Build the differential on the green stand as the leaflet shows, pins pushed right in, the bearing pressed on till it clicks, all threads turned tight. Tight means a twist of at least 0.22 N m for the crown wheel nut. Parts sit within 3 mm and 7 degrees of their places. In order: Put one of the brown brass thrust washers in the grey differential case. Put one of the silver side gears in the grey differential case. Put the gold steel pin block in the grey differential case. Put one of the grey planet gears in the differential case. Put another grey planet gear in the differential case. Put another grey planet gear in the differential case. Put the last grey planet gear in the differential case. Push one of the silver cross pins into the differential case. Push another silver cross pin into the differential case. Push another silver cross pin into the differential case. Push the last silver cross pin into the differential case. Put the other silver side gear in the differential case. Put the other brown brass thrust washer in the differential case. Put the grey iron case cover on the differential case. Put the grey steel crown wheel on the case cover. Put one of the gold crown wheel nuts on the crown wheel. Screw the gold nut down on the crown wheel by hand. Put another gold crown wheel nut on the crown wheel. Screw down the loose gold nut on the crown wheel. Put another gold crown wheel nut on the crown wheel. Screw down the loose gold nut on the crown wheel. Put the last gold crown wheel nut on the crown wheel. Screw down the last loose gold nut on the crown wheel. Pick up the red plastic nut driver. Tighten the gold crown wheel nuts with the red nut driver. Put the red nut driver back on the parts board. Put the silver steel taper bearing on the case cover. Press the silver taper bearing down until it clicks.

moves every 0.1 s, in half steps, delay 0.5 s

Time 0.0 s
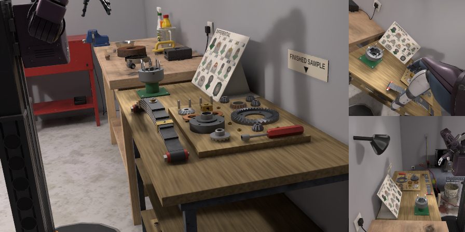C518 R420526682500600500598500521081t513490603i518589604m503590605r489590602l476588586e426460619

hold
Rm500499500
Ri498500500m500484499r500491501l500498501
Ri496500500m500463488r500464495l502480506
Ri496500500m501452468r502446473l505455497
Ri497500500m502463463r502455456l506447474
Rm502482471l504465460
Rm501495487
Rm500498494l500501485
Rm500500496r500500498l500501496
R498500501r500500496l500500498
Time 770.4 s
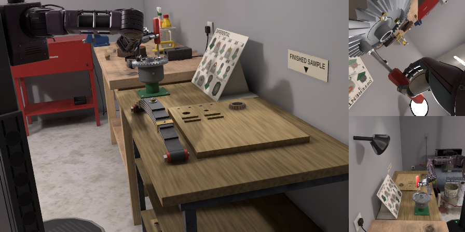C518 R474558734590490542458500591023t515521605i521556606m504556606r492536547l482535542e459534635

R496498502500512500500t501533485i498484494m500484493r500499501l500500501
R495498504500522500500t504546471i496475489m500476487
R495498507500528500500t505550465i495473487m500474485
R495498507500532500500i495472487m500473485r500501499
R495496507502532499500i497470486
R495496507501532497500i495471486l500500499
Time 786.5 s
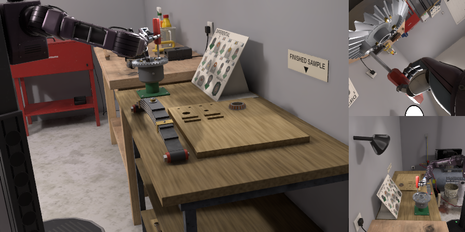C518 R474558734575488565435499576021t516520605i522553605m506554605r491536547l481536542e454550623

hold
hold
R501500502500512500500
R499500503500518500500
hold
hold
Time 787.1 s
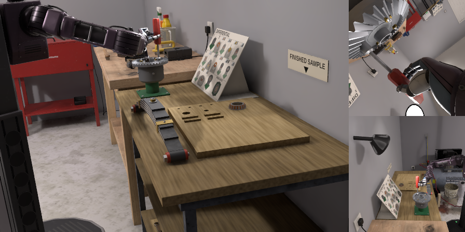C518 R474558735576488564435499576021t516520605i521553605m506554605r491536547l481536542e454549623

R502500499i496477490
hold
hold
hold
hold
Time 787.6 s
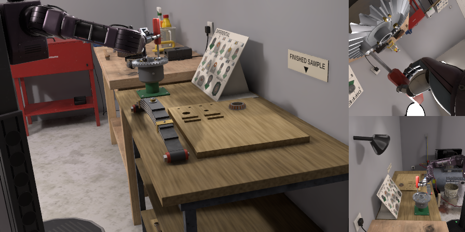C518 R474558735579488560440500580022t516519605i521553605m507554605r491536547l481536542e455548624

hold
R500498500501496502500
R501498497501486502500
R501498497502480499500
R501498497502482499500t506553461i497475489m498476488
R501498497500490500500
hold
Rt507551462i495475489
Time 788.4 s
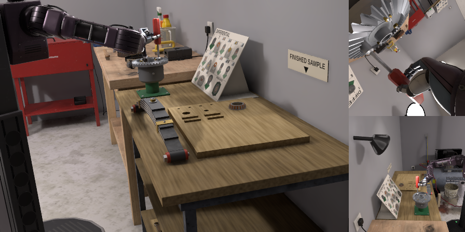C518 R474558735577489563436499577022t515520605i519554605m507554605r491536547l481536542e454549623

hold
Rt506549465i495477490m501477489
R498492501500500500500t505545473i497479492m501481492r500501500
R498486501500496500500t503539480i498483495m501485495
R498482501t501534484i497487496m500487495
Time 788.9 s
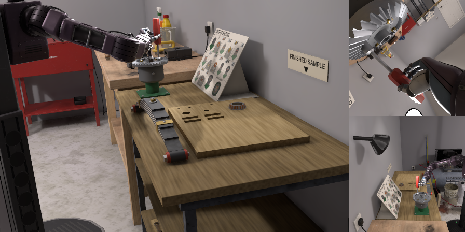C518 R475558734569489572428499569021t514522605i522555606m504555606r491536547l481536542e452554621

R499476498502498499500t500531487i498488497
R497470499t498528489i497488497
R496464500t497525490m500486495
R493470499t496523492i494484495m501485493
R493482499502500499500t496522493i495485496m501486494
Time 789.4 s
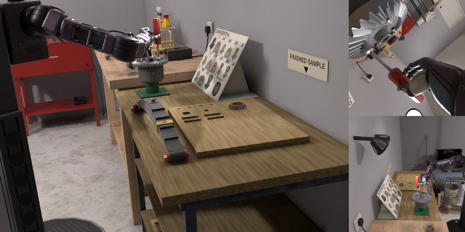C518 R475558734568489573427499568022t516522605i522556606m505556607r491537547l481536542e452554621

R496486500t496521493i496486496
Rt498522493i498488496m499488495
hold
hold
Ri498489497m500489496
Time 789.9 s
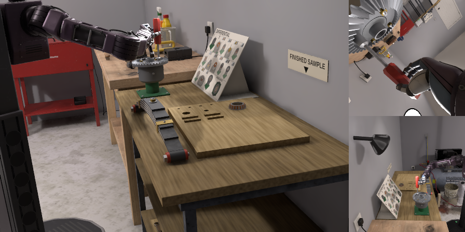C518 R475553734567488573426499568022t518522605i522557606m505557607r491537547l481536542e453552620

Rt499522493
hold
hold
R495490503
R495484504
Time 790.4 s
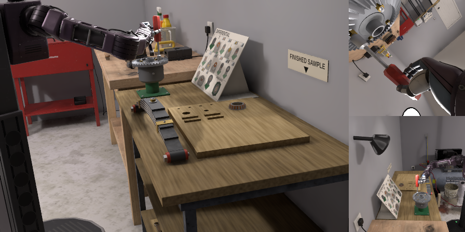C518 R475552734567488573426499567023t517521605i521556606m504556606r491537547l481536542e453552621

R494480505
R493484503
hold
R496500500
R496502502499498498500
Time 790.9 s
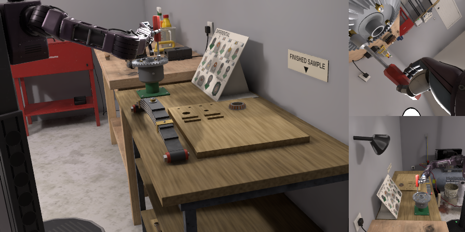C518 R475551734567488573426499567023t517521605i521556606m505556606r491537547l481536542e453551621

R496500502t500521493i498490497
hold
hold
hold
hold
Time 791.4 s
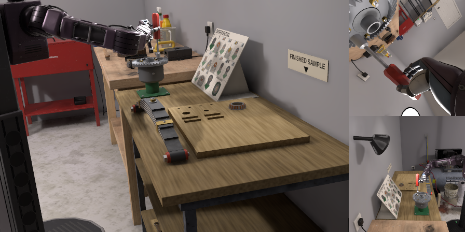C518 R475549735567488574426499567023t517521605i521556606m505556606r491537547l481536542e454549621

hold
hold
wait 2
R493496512500498500500
R491496527499494498500e501514524
R489496541501492497500e506502535
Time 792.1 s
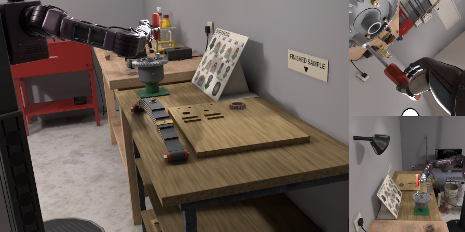C518 R475550735566488574426500567023t518521605i521557606m505556606r491537547l481536542e454550621

R488498548499490498500e514474542
R485496552499488498500e518454547
R485496547499488498500e515456544
R487496537501492497500e510466540
R489496528501494497500e506476531
R494498514e502488514
Re501498506
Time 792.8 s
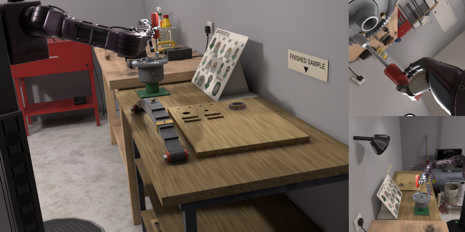C518 R473549744561488578421501562023t518521605i521557606m505556606r491537547l481536542e456547631

hold
hold
hold
hold
R496498500
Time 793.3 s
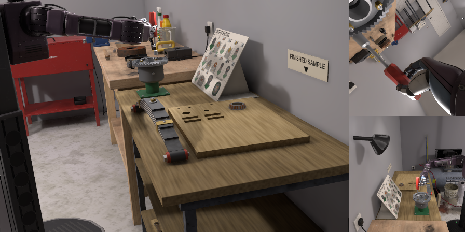C518 R471549751556486581418502557023t518521605i521557606m505556606r491537547l481536542e457542637

R494496501
hold
hold
hold
hold
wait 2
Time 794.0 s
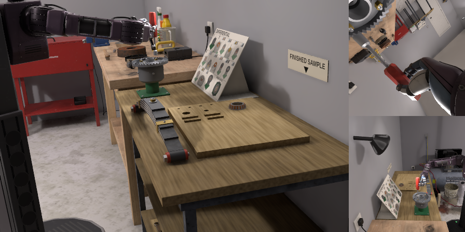C518 R470549751556486581418502557023t518521605i521557606m505556606r491537547l481536542e457542637

R496508502498502501500
R496516502497504499500
R496518500499504498500
R496514500
hold
R496500500500500500500
hold
R497498499
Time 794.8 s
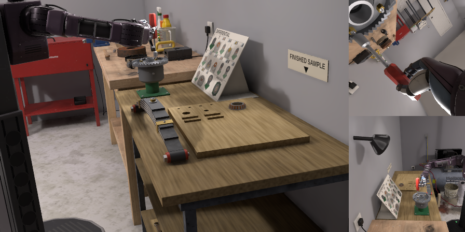C518 R471551752558487581419502559023t518521605i521557606m505556606r491537547l481536542e457544637

hold
hold
hold
hold
hold
R496498502
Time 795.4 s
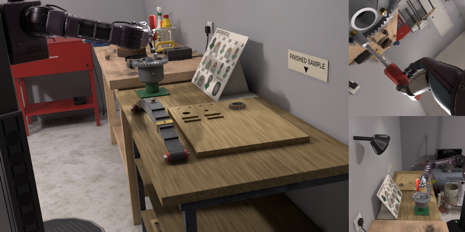C518 R470552751558487580419502559023t518521605i521557606m505556606r491537547l481536542e456546637

R496498502500498500500
R496500502
R498500501500500500500
R496502500500502500500
R496502500500504500500
R496504500500500500500
R498502501500496500500
R498502501500500500500
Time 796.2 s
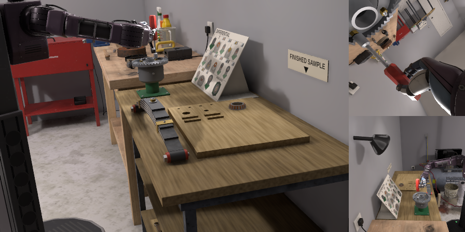C518 R471553752558487581419502558023t518521605i521557606m505556606r491537547l481536542e457545637

R493502503500508500500
R481500511501510497500
R491502504499512498500
R502504495500510500500e454594506
R506504490e475546499
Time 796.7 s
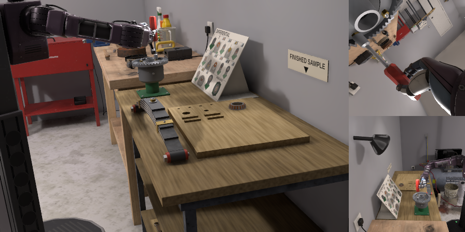C518 R471554752558487580419502559023t518521605i521557606m505556606r491537547l481536542e456546638

R500498496e495510498
Re499500498
Rt499522493i499489497
hold
hold
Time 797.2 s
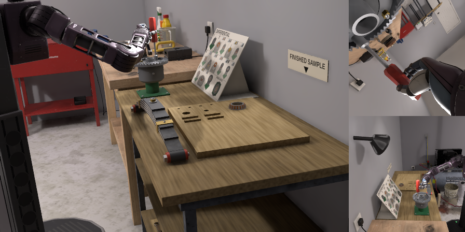C518 R470555752564487576424503565023t518521605i521556606m505556607r491537547l481536542e448567639

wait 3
R491496504500508500500t500528490i498488497m500487495l500499501
R492496506500520500500t503542477i496480492m500479489r500499501
R495500504500528500500t505550464i494473488m499472484
R496500502500532500500i494472488m498471483
R496502502500532500500t504550463i494474488m495471482
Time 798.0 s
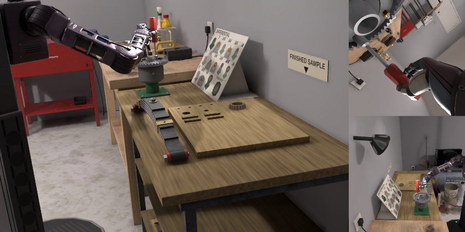C518 R470555752564487575424502565023t518521605i521556606m505556607r491537547l481536542e448567639

R497502504500532500500i493475489m498472483r500501499
R495500507500532500500m499474485
R495500507500530500500e433526554
R494500505500528500500e449516542
R495500504500524500500e460510532
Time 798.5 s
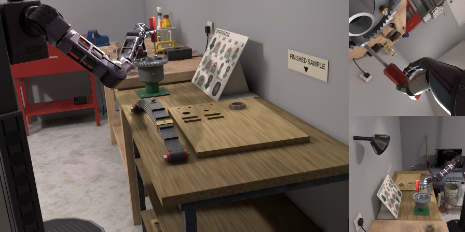C518 R470554752577487562438502578021t519522605i523555606m506555606r491536548l481535543e429586651

R495500504501516502500
hold
R496500502
hold
hold
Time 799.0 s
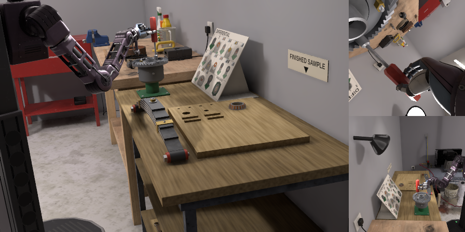C518 R470555752590487541459503591021t518521605i521555606m505555605r491536547l481535543e415592663

hold
Rt505551462m500475486l501501499
hold
hold
Rm501476488
R496498502502502499500
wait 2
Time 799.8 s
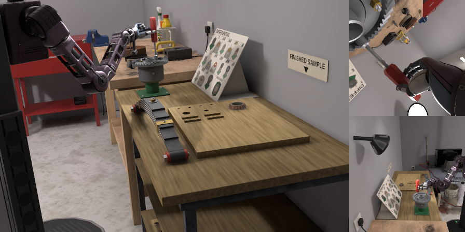C518 R470555752592488538463503593021t518521605i521555606m503554605r491537547l482535543e414592664

R496500502500506500500e490500507
R497500504500512500500e485500514
R495500504502512499500
R497498504503512501500
R496498502
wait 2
R498500501500502500500
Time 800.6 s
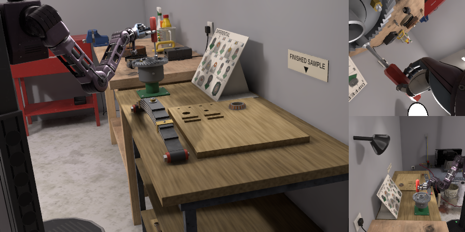C518 R470555753593487534466503594021t518521605i521555606m503555606r491537547l482535542e412592666

hold
hold
hold
hold
hold
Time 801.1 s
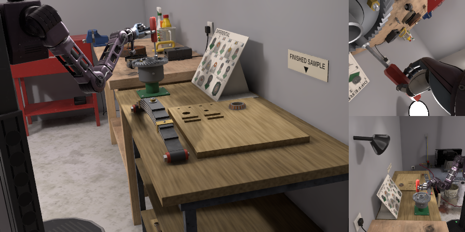C518 R470555753594487531469503595021t518521605i521555606m503555606r491537547l482535542e410592667

R497498504502510499500t505551461e486500513
R495498504502516499500
R495498504
hold
hold
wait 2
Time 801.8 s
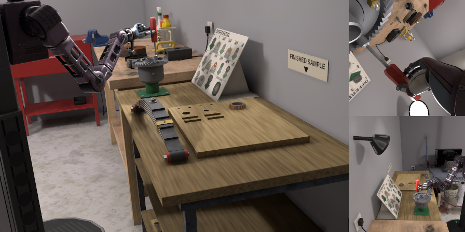C518 R470555753596487526474503596021t518521605i521555606m503555606r491537547l482535542e408592669

hold
R497498499500494500500e528498480
R498498496501484502500e561492455
R500498496503478501500e573486445
R500498496503478501500
Re540486468
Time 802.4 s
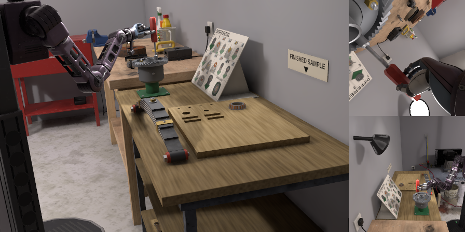C518 R470555753596487525475503597021t518521605i521555606m503555606r491537547l482535542e408592669

R496498502500494500500
R496498502i494473489m501474486
hold
Rt505548465i495475490m501475487
R498494501502498499500t503543473i494480493m500478490
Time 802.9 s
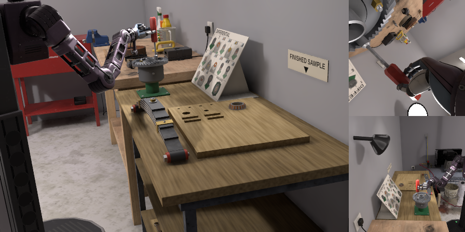C518 R470555752591488540460502592021t518523604i521556606m504556607r491537547l482535542e422589658

R498488501502496499500t502537480i497482494m500482492
R496480500502496499500t504532484i502480493m502485494
R496480500503496501500t503529487i500483495m504488495
R496478502t501527489i499485496m502487495
R498478501t500525490i498486496
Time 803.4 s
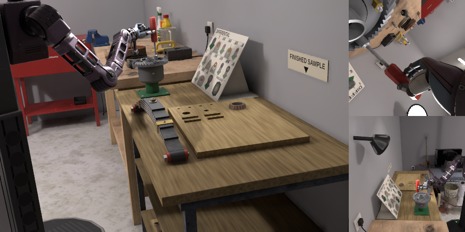C518 R470555752591488540460503591021t516524604i518557606m503557607r491537547l482535542e424588657

R497484499t500523491
R497492499t500523492
Rt500522492i498487496m501487495
Rm501488495
Ri498488497
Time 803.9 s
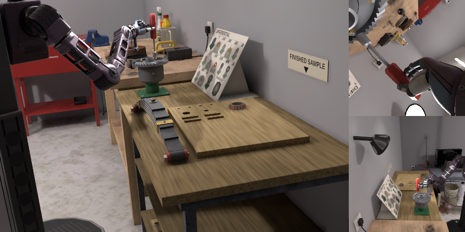C518 R470550753589487543457502590022t517523604i522558607m503558607r491537547l482535542e427586657

hold
Rt499522493
hold
hold
R497498499498492496500t500522493i498489497
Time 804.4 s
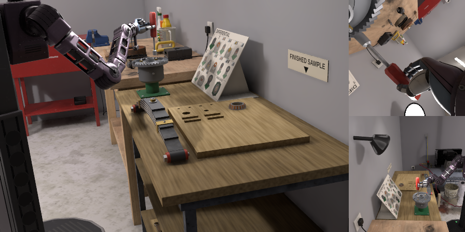C518 R470549753589487543457501590022t518522604i522557606m505557607r491537547l482535542e428585657

R499500498498486496500
R500500496498484496500
R500498496499486498500
hold
hold
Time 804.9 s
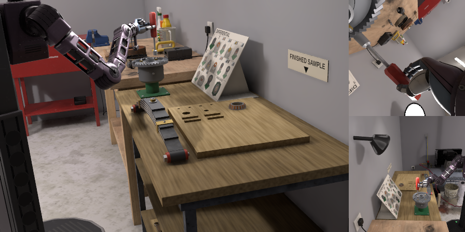C518 R470549753588487545455502589022t518522604i522557606m505557607r491537547l482535542e429585656

hold
hold
hold
hold
R496506500498504501500
